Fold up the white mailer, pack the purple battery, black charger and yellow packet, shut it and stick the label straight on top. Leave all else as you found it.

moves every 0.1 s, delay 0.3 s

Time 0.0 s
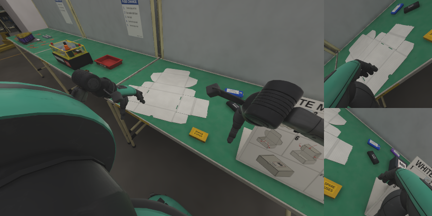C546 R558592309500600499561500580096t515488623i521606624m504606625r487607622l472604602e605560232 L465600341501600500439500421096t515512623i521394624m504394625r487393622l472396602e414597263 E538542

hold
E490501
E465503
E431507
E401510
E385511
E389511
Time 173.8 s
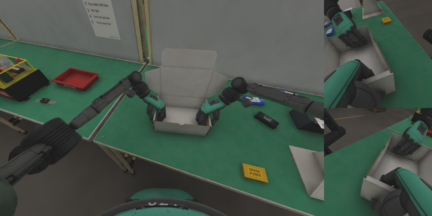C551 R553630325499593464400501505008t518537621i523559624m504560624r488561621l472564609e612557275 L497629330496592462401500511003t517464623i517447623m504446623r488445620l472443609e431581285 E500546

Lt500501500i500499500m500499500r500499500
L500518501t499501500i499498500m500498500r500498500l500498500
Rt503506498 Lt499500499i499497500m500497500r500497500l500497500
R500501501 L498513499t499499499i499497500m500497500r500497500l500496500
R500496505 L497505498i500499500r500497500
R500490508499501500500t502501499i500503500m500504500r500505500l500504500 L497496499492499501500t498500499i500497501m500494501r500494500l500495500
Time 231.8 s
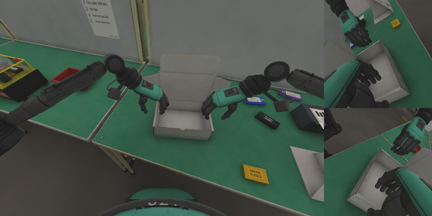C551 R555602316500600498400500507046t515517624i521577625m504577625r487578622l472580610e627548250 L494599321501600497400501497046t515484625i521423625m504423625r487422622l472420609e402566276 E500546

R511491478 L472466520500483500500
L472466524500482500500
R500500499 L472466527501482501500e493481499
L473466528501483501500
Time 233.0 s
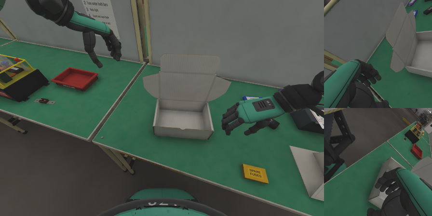C551 R564595298500600498400500507046t515517624i521577625m504577625r487578622l472580610e631533230 L458556344501600499431500428046t515484625i521423625m504423625r487422622l472420609e389546272 E500546

L500500500
L501500499501500500500
hold
L500500500
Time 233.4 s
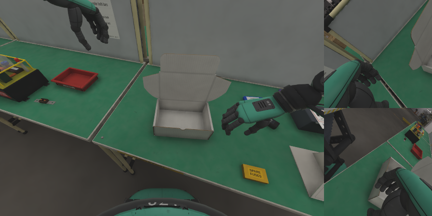C551 R564595298500600498400500507046t515517624i521577625m504577625r487578622l472580610e631533230 L451547351500600499443499418046t515484625i521423625m504423625r487422622l472420609e391542275 E500546

hold
hold
L500499500
hold
hold
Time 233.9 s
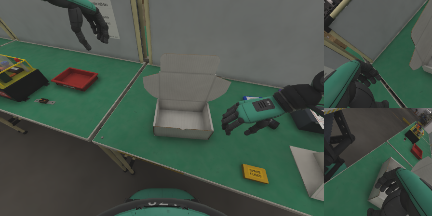C551 R564595298500600498400500507046t515517624i521577625m504577625r487578622l472580610e631533230 L451547351500600500443500418046t515484625i521423625m504423625r487422622l472420609e391542275 E500546

hold
B500498497
L500500500 B500491488
R501500500 B499481475
B499470462
L507498500 B498461451
B497454442
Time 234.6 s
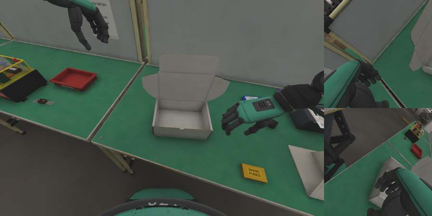C551 R565595298501600498400501507046t515517624i521577625m504577625r487578622l472580610e632533230 L451547351500600500443500418046t515484625i521423625m504423625r487422622l472420609e393542275 E500546

B496450435
B496447430
B496445428
B496446430
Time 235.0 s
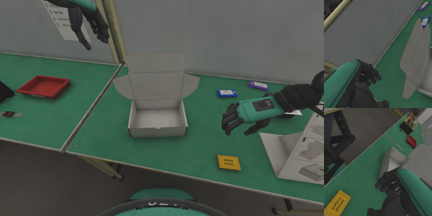C551 R564595298500600497400501507046t515517624i521577625m504577625r487578622l472580610e631533230 L451547351500600500443500418046t515484625i521423625m504423625r487422622l472420609e392542275 E500546

B496449434
B496453439
B497460448
B498469459
